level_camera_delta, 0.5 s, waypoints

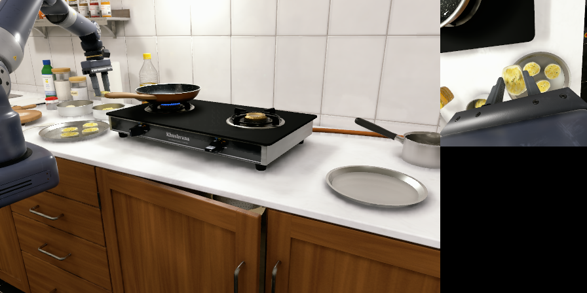R -456 224 1316, 12 99 -6, -41 0 -91, 41. Base. Camera 1242, 0 33 95, 100 1 0

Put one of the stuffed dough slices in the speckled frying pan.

R630445469500472500502 B500500500
